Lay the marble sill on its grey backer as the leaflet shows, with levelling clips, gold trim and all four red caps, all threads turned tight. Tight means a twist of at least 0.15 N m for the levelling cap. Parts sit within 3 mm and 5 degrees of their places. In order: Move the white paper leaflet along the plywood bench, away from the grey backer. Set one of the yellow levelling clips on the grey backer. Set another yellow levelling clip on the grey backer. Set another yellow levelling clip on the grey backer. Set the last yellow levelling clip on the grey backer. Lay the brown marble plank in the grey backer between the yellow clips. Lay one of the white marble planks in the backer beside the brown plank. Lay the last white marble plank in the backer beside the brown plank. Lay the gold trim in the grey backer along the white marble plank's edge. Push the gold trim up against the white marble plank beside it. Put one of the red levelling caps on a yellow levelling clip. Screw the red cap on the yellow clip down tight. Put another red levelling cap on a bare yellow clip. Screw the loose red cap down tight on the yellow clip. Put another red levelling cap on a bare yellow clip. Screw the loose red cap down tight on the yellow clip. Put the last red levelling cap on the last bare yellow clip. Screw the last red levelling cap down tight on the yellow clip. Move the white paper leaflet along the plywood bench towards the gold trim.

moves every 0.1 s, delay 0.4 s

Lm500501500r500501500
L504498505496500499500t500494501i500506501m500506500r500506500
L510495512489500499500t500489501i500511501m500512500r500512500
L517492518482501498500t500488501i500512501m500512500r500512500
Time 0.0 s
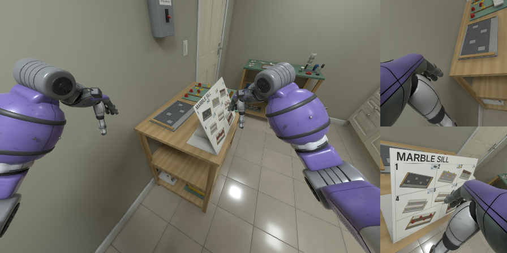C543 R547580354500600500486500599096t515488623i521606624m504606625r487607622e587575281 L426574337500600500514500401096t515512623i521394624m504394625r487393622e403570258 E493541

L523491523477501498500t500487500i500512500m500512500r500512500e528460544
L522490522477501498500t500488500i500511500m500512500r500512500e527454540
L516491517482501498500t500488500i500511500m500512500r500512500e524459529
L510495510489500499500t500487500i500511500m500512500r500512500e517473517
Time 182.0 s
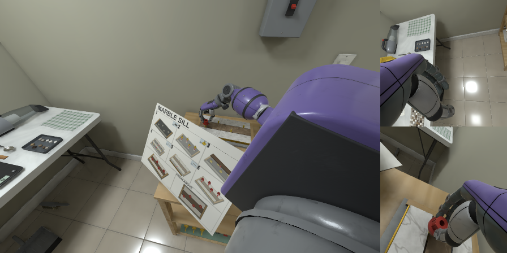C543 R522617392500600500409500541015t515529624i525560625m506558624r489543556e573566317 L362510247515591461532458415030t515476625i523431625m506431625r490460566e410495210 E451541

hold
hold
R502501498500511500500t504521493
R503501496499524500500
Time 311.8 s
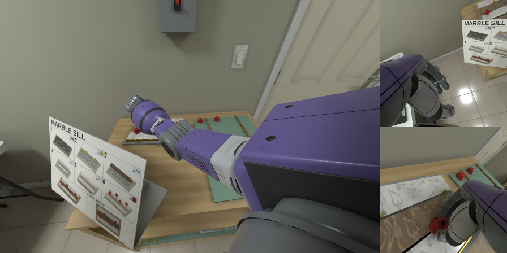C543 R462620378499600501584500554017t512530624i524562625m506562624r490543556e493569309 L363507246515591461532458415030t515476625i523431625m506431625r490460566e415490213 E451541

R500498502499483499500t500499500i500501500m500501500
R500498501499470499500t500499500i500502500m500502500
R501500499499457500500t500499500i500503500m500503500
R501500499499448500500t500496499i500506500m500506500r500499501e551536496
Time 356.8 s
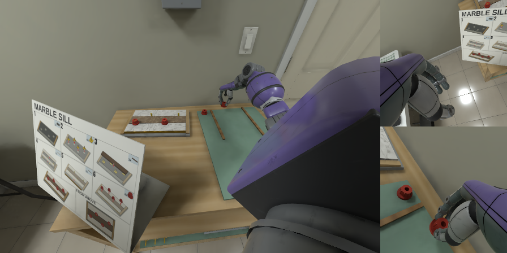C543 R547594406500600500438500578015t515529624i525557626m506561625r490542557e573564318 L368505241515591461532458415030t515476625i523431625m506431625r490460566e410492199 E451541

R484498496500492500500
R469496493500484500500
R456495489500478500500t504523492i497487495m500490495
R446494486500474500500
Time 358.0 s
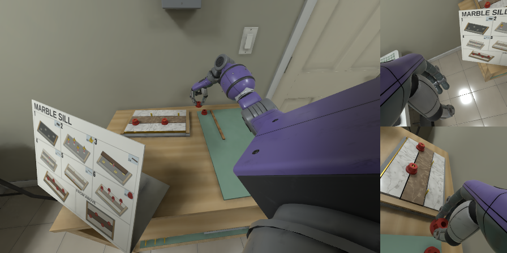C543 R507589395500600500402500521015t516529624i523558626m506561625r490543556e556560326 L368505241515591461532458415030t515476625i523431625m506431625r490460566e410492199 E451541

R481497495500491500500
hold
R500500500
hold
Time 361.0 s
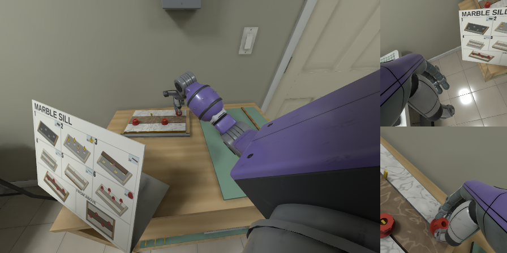C543 R483599390500600499478500598015t514529624i524558625m506562625r490543556e542577318 L368505241515591461532458415030t515476625i523431625m506431625r490460566e410492199 E451541

R500502499500550499500
R500502499500547499500
R500502499500536499500
R500502498500518499500e480481500
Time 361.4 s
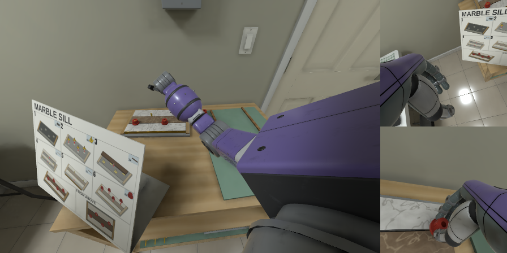C543 R484599390499600500546501589016t515529624i524557625m506561625r490543556e523576318 L368505241515591461532458415030t515476625i523431625m506431625r490460566e410492199 E451541

hold
hold
hold
R499500499499498500500t501508498i499494498m500498499
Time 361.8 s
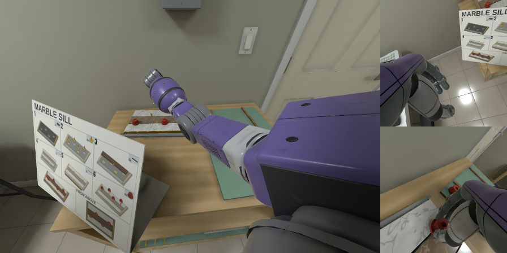C543 R484599390500600500592500540016t515529624i524557625m506561625r490543556e505562319 L368505241515591461532458415030t515476625i523431625m506431625r490460566e410492199 E451541

R499499499499494500500t500501500i500499500m500499500
R499499499500482500500t500499500i500501500m500501500
R500500499500468500500t500498500i499501500m500501500
R500500499500454500500t499498500i499501500m500502500
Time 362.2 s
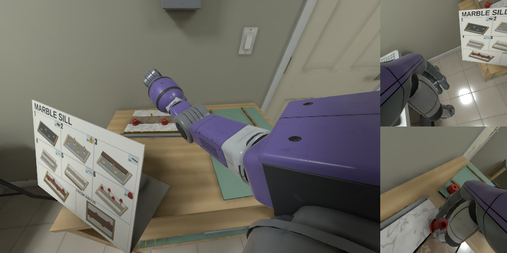C543 R484599390500600500592500539016t515529624i524558625m506561625r490543556e503561319 L368505242515591461532458415030t515476625i523431625m506431625r490460566e410492199 E451541

R500500500500446501500t499497500i500501500m500503500
R500500500499442501500t499493500i500511499m500508500r500499503e552523497
R500500500499441500500t500495500i500512499r500499505
R500499500500440500500t500498500i499510499m500506500r500499505
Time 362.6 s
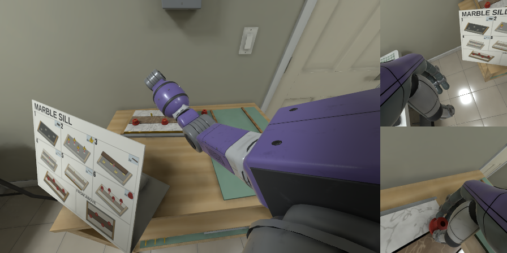C543 R484599390500600500573500568020t516526624i524561626m506563625r490543556e510570317 L368505241515591461532458415030t515476625i523431625m506431625r490460566e410492199 E451541

R500499500500441501500i499503500r500499505
R501499500500442501500i500499500r500499505
R501500501499442501500
R501499502499441501500
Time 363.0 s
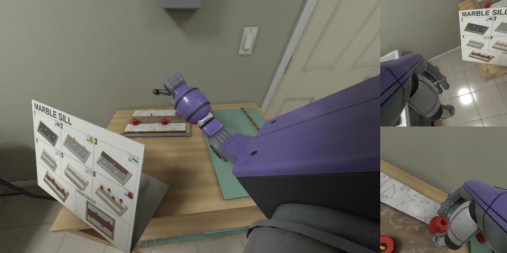C543 R483599389501600499495501600035t515521624i524572625m506570625r490542560e530580316 L368505241515591461532458415030t515476625i523431625m506431625r490460566e410492199 E451541

R500499502499442502500
R500499501499451502500
R500499501499462501500
R500499501500466500500
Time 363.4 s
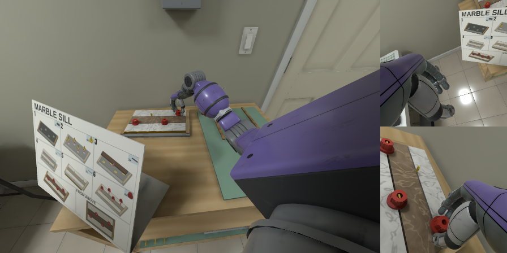C543 R483599389502600500427501569035t515522624i524572625m506572625r490541565e544576319 L368505241515591461532458415030t515476625i523431625m506431625r490460566e410492199 E451541

R500499500500474500500
R500499499500486500500
hold
hold
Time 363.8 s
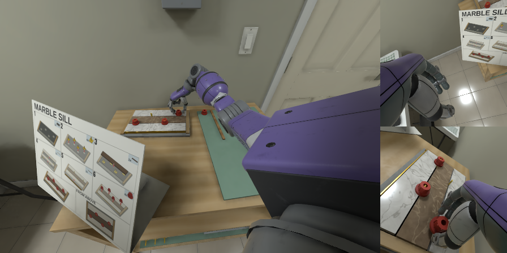C543 R484599390500600499400500497035t515522624i524572625m506572625r490541566e537562327 L368505241515591461532458415030t515476625i523431625m506431625r490460566e410492199 E451541

hold
R500501501501501500500t500505500i500496500m500495500
R500501501501502500500t500510500i500491500m500490500
R500501501500504500500t500511500i500489500m500489500
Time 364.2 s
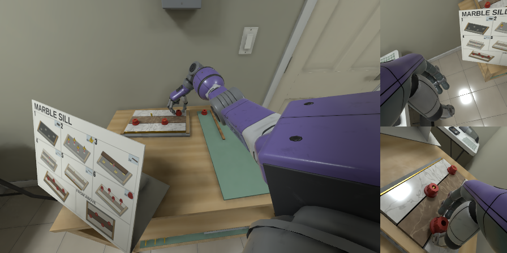C543 R484598389500600499402500478035t515522624i524572625m506572625r490541566e530553330 L368505241515591461532458415030t515476625i523431625m506431625r490460566e410492199 E451541

R500501501500507500500t500503500i499499500m500499500
R500501500500512500500t501508498i499498499m500498499r500500498
R501501500500519500500t501513496i499496498m500495497r500500497
R500501500500531500500i499494499
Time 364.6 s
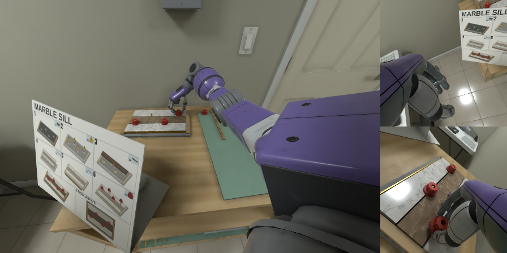C543 R484599390500600500402500479027t515526624i524568625m506568625r490541566e531554330 L368505241515591461532458415030t515476625i523431625m506431625r490460566e410492199 E451541

R500501500500542500500t502512497i499493499m500494498r500500497
R500501500500549501500r500500497e522532480
R500501500500552501500
R499501500500554500500i499494498r500501497
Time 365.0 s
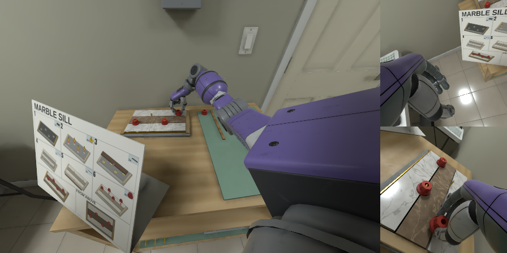C543 R484599390501600500400501498018t515532624i524565625m506564625r490541564e536561328 L368505241515591461532458415030t515476625i523431625m506431625r490460566e410492199 E451541

R499502500500554500500
R499501501500553500500
R500501501500554500500r500501498
R500501501500554500500
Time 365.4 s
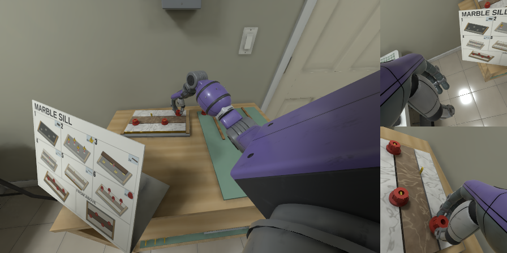C543 R484599390500600500421500561017t515532624i524564625m507563625r490541560e545574320 L368505241515591461532458415030t515476625i523431625m506431625r490460566e410492199 E451541

R500501501500554499500
R500501501500554499500
R500501501500553499500
R500501501500550499500
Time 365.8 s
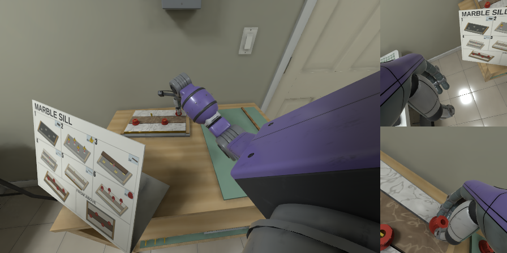C543 R484599390499600500489500599017t515531624i524563625m507562625r490542558e537579317 L368505241515591461532458415030t515476625i523431625m506431625r490460566e410492199 E451541

R501501501500547499500
R501501501499535499500e464462505
R500501500499518499500
Rt504514496i499497499m499497499r500501499
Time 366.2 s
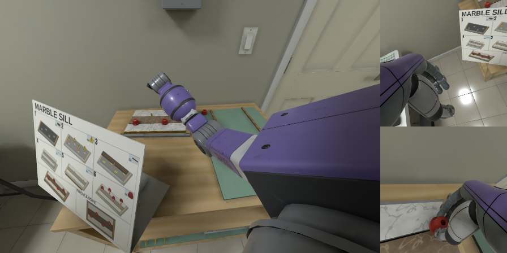C543 R483600390499600501569500572017t514530624i523563625m507562624r490543557e517575317 L368505241515591461532458415030t515476625i523431625m506431625r490460566e410492199 E451541

hold
hold
R501499501499498499500t502508498i500498499m500498499
R501498501499494499500t500501500i500499500m501500500
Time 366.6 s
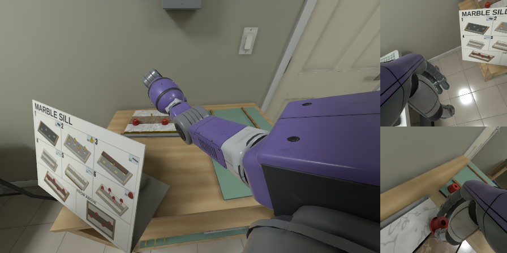C543 R483600390499600501592500538017t513530624i523562625m507562624r490543557e503562318 L368505242515591461532458415030t515476625i523431625m506431625r490460566e410492199 E451541

R501498501499482499500t500499500i501500500m501501500r500499501
R500499500499468500500t500499500i500501500m500502500
R500500500499454500500t500499500i500502500m500502500
R500500500499445500500t499498500i500503500m500503500
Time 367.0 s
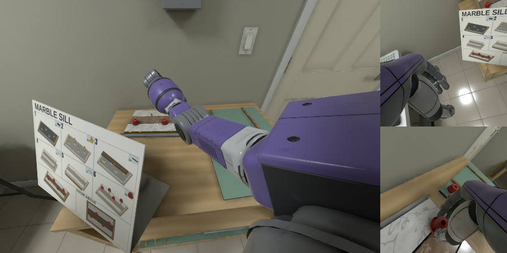C543 R483599390500600501591500540017t514530624i523563625m506562625r490544556e503562318 L368505241515591461532458415030t515476625i523431625m506431625r490460566e410492199 E451541

R500500500499441500500t500493499i500507500m500507500r500499503
R500499500499441501500t500493499r500499505 L500500500
R500499500499441501500t501495500i500504501r500498506
R500499500499441501500t501499501i500502501r500499505
